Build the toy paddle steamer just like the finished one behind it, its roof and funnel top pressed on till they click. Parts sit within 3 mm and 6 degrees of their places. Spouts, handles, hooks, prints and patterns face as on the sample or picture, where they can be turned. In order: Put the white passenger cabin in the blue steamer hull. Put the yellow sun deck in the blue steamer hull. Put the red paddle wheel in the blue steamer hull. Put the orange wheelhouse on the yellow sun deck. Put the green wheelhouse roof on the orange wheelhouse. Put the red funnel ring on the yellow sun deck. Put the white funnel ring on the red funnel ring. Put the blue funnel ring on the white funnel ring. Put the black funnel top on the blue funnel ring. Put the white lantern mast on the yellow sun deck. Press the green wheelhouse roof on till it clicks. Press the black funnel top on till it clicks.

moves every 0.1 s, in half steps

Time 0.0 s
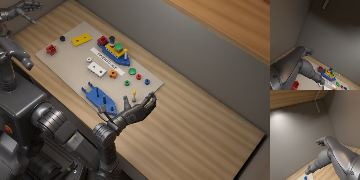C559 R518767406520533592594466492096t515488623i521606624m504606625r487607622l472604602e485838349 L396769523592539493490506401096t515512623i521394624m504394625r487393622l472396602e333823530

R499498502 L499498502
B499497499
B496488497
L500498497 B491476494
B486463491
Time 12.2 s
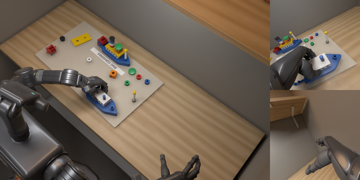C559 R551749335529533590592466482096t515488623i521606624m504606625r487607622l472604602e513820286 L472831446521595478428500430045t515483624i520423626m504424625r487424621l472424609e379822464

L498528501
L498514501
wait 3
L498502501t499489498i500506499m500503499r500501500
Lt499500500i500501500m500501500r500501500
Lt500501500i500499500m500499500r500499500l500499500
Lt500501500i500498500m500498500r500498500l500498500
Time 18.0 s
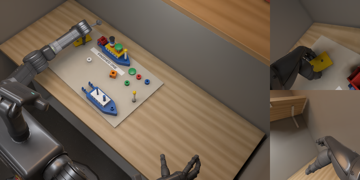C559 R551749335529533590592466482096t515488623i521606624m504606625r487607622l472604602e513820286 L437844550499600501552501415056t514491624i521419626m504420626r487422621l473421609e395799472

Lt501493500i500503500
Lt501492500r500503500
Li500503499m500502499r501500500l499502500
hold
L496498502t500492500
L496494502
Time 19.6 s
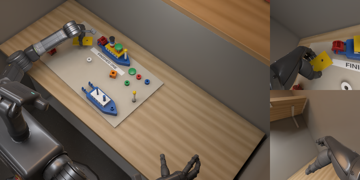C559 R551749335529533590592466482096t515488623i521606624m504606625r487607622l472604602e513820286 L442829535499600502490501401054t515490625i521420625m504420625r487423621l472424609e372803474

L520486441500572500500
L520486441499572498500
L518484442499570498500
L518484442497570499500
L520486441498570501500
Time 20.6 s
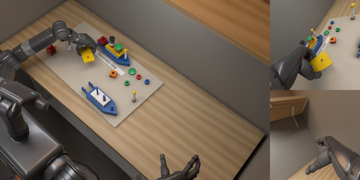C559 R551749335529533590592466482096t515488623i521606624m504606625r487607622l472604602e513820286 L452823506501600501404501474054t514489624i521420625m504420625r487423621l472424609e361802473

L520484441500572500500
L520484441498572501500
L519484444498570501500
L520486441500570500500
L518486442500570500500
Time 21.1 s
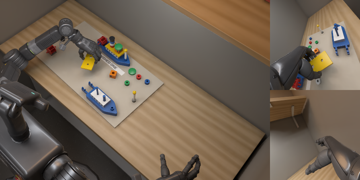C559 R551749335529533590592466482096t515488623i521606624m504606625r487607622l472604602e513820286 L457819491501600500405501533054t514489624i521420625m504420625r487423621l472424609e370801474

L520486441500572500500
L518484442500572500500
L520484441500570500500
L518484442500570500500
L520486441500570500500e561470498
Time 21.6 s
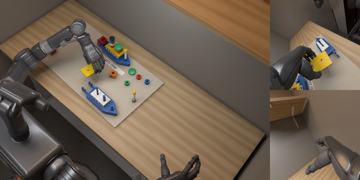C559 R551749335529533590592466482096t515488623i521606624m504606625r487607622l472604602e513820286 L462816477501600500441501581054t514489624i521420625m504420625r487423621l472424609e385799474

L518486442500570500500e554452502
L518484442500570500500e552440503
L517484440498570501500e555438500
L518484442500570500500e556436494
L518486442500570500500e559436488
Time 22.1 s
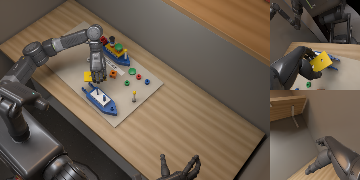C559 R551749335529533590592466482096t515488623i521606624m504606625r487607622l472604602e513820286 L467813462501600499497501600054t514489624i521420625m504420625r487423621l472424609e398786474

L518486442500570500500e563436481
L518488442500570500500e564434476
L516490443500570500500e561436471
L516496443500568500500e563440465
L514504451500556500500e552450467
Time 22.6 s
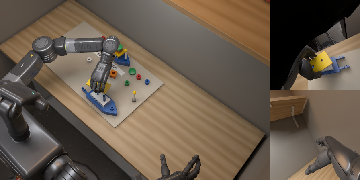C559 R551749335529533590592466482096t515488623i521606624m504606625r487607622l472604602e513820286 L472811448500600499553501585054t514489624i521420625m504420625r487423621l472424609e413770468

L510514465500542500500e537464473
L504516482499524498500e519480485
hold
hold
hold
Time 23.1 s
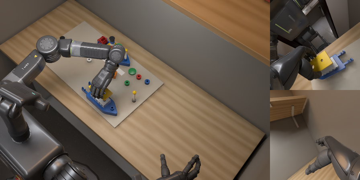C559 R551749335529533590592466482096t515488623i521606624m504606625r487607622l472604602e513820286 L474813443500600499570500572054t514489624i521420625m504420625r487423621l472424609e418765464

hold
L495498503497502499500
L494500506494504497500
L494504506
L496508505
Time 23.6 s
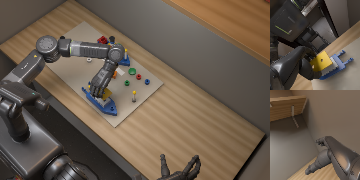C559 R551749335529533590592466482096t515488623i521606624m504606625r487607622l472604602e513820286 L473814443501600497571502571054t514489624i521420625m504420625r487423621l472424609e418766465

L498508501
L497508499
hold
hold
hold
hold
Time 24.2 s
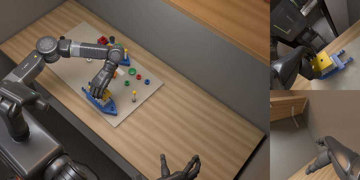C559 R551749335529533590592466482096t515488623i521606624m504606625r487607622l472604602e513820286 L473816444502600496571502571054t514489624i521420625m504420625r487423621l472424609e417767465

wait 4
L496508500
L496520502
L496536502
L498544501
L497548499499502498500
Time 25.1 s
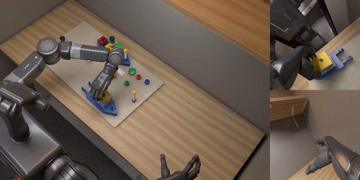C559 R551749335529533590592466482096t515488623i521606624m504606625r487607622l472604602e513820286 L473821444501600496571502571054t514489624i521420625m504420625r487423621l472424609e417771466

L497548499e502520499
L498538501
L498528501
L497514499
hold
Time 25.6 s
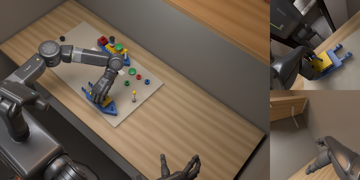C559 R551749335529533590592466482096t515488623i521606624m504606625r487607622l472604602e513820286 L473831444502600496571502570054t514489624i521420625m504420625r487423621l472424609e418775466

hold
L498500501t500495500i500503500m500502500
Lt500498500i500501500m500501500
Lt500501500i500499500m500499500r500499500l500499500
Lt500501500i500499500m500499500r500498500l500498500
L498496501t500502500i500498500m500498500r500497500l500497500
L497492499t500503500i500497500m500497500r500497500l500497500
L497480499t500505500i500494500m500494500r500493500l500493500
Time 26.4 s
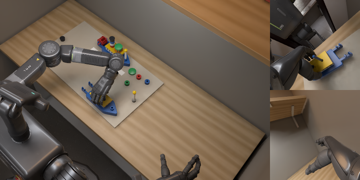C559 R551749335529533590592466482096t515488623i521606624m504606625r487607622l472604602e513820286 L473830444502600496571502570061t514493624i521417625m504417625r487420621l472421609e418775466

L497468499t501508500i500490500m500490500r500487500l500485498
L498462501t501506500
L498464501t501503500l500492498
L497478499
L497490499
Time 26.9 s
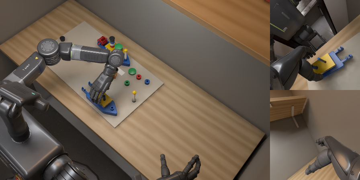C559 R551749335529533590592466482096t515488623i521606624m504606625r487607622l472604602e513820286 L473823444502600496571501570076t515499624i521408625m503408625r487408621l472406607e417772466

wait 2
Lm501501500
Lt500503500i499496500m500512499r500507500l500502501
Lt500508500i496491500m501532484r501532491l502516503
Lt500511499i495489498m502544461r502549467l506546492
Lt500510499i496492498m502531457r503540450l507553467
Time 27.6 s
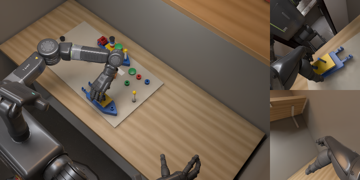C559 R551749335529533590592466482096t515488623i521606624m504606625r487607622l472604602e513820286 L473823444502600496571501570072t515507624i517398625m505442607r488442609l475429610e417772466

Lm501514472r501519461l504533451
Lr501503482l500508465
Lm500502494l499498484
Lr501500498l500499496
L492492507501494502500t500490502i499505502r500499495l501500497
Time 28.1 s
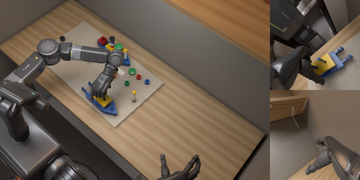C559 R551749335529533590592466482096t515488623i521606624m504606625r487607622l472604602e513820286 L473823444502600496571501570072t515512623i515394624m506457576r490460571l478461562e417772466

L485480515499484503500t500484502i499511502
L472472532500468504500t500485501i500511501e462484523
L457478547500450509500i500511500e440486533
L445488558500438512500t500499500i500503500m500500499e423490538
L443496561501434513500t500499500i500501500
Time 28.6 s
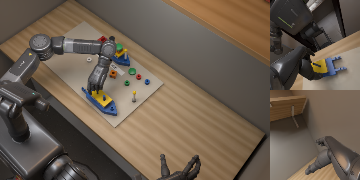C559 R551749335529533590592466482096t515488623i521606624m504606625r487607622l472604602e513820286 L466820452497600496547505588048t515496625i515409625m506457575r490459566l479461559e406769472

L442498564501432513500t500498500i500501500
L443502563501432513500t500493500i500506500m500500499r500500499l500500499
L443502563500432512500t500500499i500501500m500499500r500501500l500500501
L442502564500432512500t500499500i500502500l500500501e407498517
L442502564500432512500t500503500i500499500m500500501r500500501e408496512
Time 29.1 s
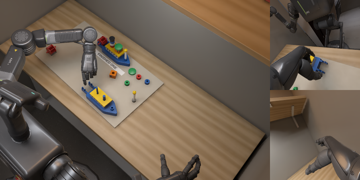C559 R551749335529533590592466482096t515488623i521606624m504606625r487607622l472604602e513820286 L453820466490599493496507600044t515493624i515412626m506456574r490460566l479461559e385770478

L441504562501432513500e413496507
L441504562501434513500e414498502
L442504564501434513500e416496496
L443502563499434510500
L442502564496432509500
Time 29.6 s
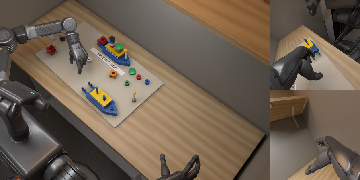C559 R551749335529533590592466482096t515488623i521606624m504606625r487607622l472604602e513820286 L439821481485598486441503581046t515495625i515412626m506456574r490460566l478461560e364770478

L440504565492432507500
L439504568490432503500
L440504565488434500500
L440504565488434500500e427502476
L439502563488434500500
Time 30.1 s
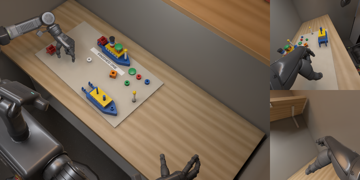C559 R551749335529533590592466482096t515488623i521606624m504606625r487607622l472604602e513820286 L424822498496595470405505530046t515495625i515412626m506456574r490460566l478461560e345772474

L439502563488432500500
L439504563487432501500
L439504563487432501500
L439504563487434501500
L438506562488432500500
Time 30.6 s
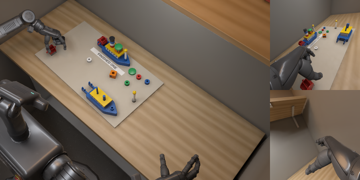C559 R551749335529533590592466482096t515488623i521606624m504606625r487607622l472604602e513820286 L411823512513592462402505478046t515495625i515412626m506456574r490460566l478461560e331773468

L440508561488434500500
L442514557488436500500
L454520548491446500500
L466528534494460501500
L483524519496478502500
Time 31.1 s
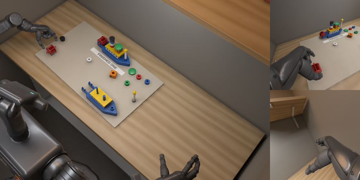C559 R551749335529533590592466482096t515488623i521606624m504606625r487607622l472604602e513820286 L397827526534588466428501431046t515495625i515412626m506456574r490460566l478461560e323775462

L493514508
hold
L503498501500500500500
hold
L502500499t500498500i500502500
L504514500t500493500i500507500
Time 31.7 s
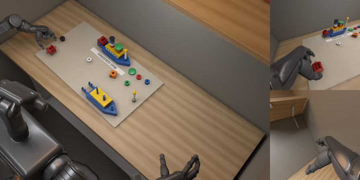C559 R551749335529533590592466482096t515488623i521606624m504606625r487607622l472604602e513820286 L396829527534588467431500428045t515494625i515412626m506456574r490460566l478461560e323775462

L504530500t500489500i500511500
L504538500t500490500i500511500
L502534499t500490500i500512500
L502520499t500491500i500512500
L500506500500498500500t500491500i500506500
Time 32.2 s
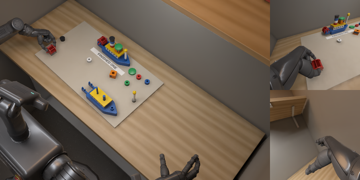C559 R551749335529533590592466482096t515488623i521606624m504606625r487607622l472604602e513820286 L397836527534588467431500428022t515480625i515429626m506457574r490460566l478461560e324776463

Lt500500499i500503499
L500498500t500497499i501507498m500500499r500500498l500500499
Lt501493498i502512497m500500497r500500497l501500497
Lt501489498r500500497
Lt501488498i501510498m500500497r500500497l501499497
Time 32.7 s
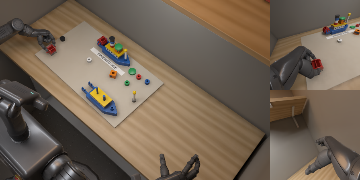C559 R551749335529533590592466482096t515488623i521606624m504606625r487607622l472604602e513820286 L397836527535588467431500427019t515479624i516432625m506457572r490460564l479461558e324776463

L504498500m500500497r500500497l501499497
Li501511498m500500497r500500497
Lm500500497r500500497l500500498
hold
Lm500500497r500499497l500500498
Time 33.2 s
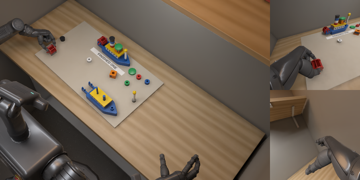C559 R551749335529533590592466482096t515488623i521606624m504606625r487607622l472604602e513820286 L397836527535588467431500427019t515478624i515432626m506457567r490460559l479460554e324776463

hold
L508490493m500500497l500499498
L517474481
L537462459m500499498r499499499
L561462432
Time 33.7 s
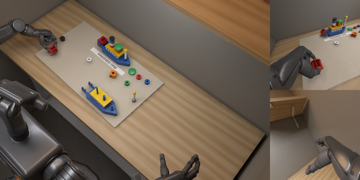C559 R551749335529533590592466482096t515488623i521606624m504606625r487607622l472604602e513820286 L402832522535588467431500427019t515478624i515432626m506456563r490459557l478459552e322775462

L581468412500502500500m500499499r500499499l500499499
L590474402
L591478400
L593480399t502489498r500499499e509490509
L591480400e519488517
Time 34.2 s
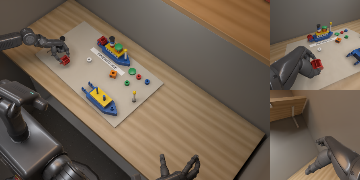C559 R551749335529533590592466482096t515488623i521606624m504606625r487607622l472604602e513820286 L421827501534588467431500428020t515478624i515432626m506455563r490458556l478458551e321774460

L593480399e532488526
L589482401e541490530
L590480402e552482536
L588484403e562480539
L586490407e575484541
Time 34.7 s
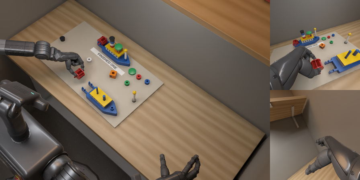C559 R551749335529533590592466482096t515488623i521606624m504606625r487607622l472604602e513820286 L445822474534588467431500428020t516479624i515432626m506455563r490457556l478458551e332770468

L571502422499500498500
L547516449
L526520472
hold
hold
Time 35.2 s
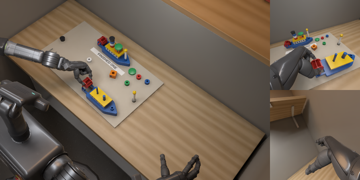C559 R551749335529533590592466482096t515488623i521606624m504606625r487607622l472604602e513820286 L454825464535588467431500428020t516479624i515432626m506455563r490457556l478458551e343770473

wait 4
L498500501
L496500502
hold
hold
hold
